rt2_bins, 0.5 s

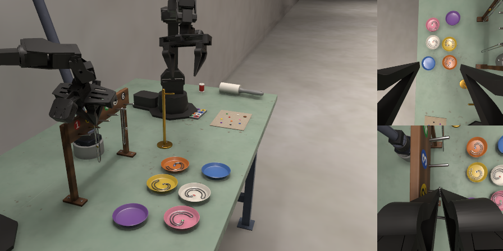R 191 -160 217, -13 35 -93, 98 21 -5, 2. L 327 76 308, 17 -37 -91, -98 -11 -14, 66. Camera 794 -791 586, -42 81 -41, 89 46 1

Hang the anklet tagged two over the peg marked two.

0 128 128 128 128 128 128 232 128 128 128 128 128 128 2
